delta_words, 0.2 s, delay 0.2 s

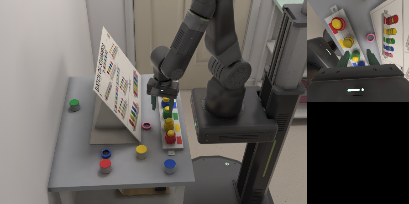R 37 920 1018, 0 100 -1, -97 0 26, 54. Base. Camera 1013, 0 66 75, 100 0 0

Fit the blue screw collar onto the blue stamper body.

R left 59 up 2 near 89 tipnear 1 ccw 47 B500500500
